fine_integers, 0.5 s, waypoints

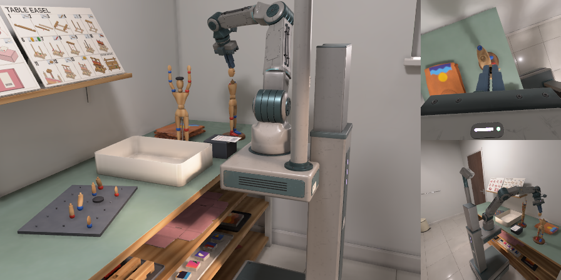R 403 -458 374, -12 -42 -90, -97 26 1, 5. Base. Camera -362 1367 564, 42 -86 -27, -90 -43 -3
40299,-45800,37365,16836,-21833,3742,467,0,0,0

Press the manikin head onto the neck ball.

41509,-49574,36719,16771,-21797,3879,0,8,4,-2
